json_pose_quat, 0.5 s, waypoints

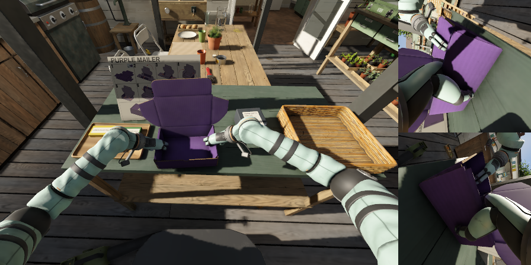R 507 -62 35, 40 6 -91, -2 100 6, 18, tips 12 27 103, 17 57 105, 4 57 105. L 495 168 17, 41 -3 -91, -9 99 -7, 4, tips 12 -31 104, 19 -47 104, 4 -48 104. Base. Head 0 45. Camera 131 0 578, 63 0 -78, 0 -100 0
{"right": {"position": [0.507, -0.062, 0.035], "rotation": [0.206, -0.002, 0.978, 0.030], "gripper": 0.018, "thumb": [0.012, 0.027, 0.103], "index": [0.017, 0.057, 0.105], "middle": [0.004, 0.057, 0.105]}, "left": {"position": [0.495, 0.168, 0.017], "rotation": [0.206, -0.050, 0.977, -0.026], "gripper": 0.004, "thumb": [0.012, -0.031, 0.104], "index": [0.019, -0.047, 0.104], "middle": [0.004, -0.048, 0.104]}, "base": [0.000, 0.000, 0.000], "head": [-0.001, 0.780]}

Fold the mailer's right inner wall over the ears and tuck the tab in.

{"right": {"position": [0.507, -0.063, 0.035], "rotation": [0.205, 0.000, 0.978, 0.040], "gripper": 0.000, "thumb": [0.015, 0.044, 0.097], "index": [0.017, 0.042, 0.100], "middle": [0.004, 0.047, 0.101]}, "left": {"position": [0.495, 0.168, 0.015], "rotation": [0.208, -0.053, 0.976, -0.026], "gripper": 0.000, "thumb": [0.015, -0.053, 0.094], "index": [0.017, -0.036, 0.099], "middle": [0.004, -0.038, 0.098]}, "head": [0.001, 0.779]}
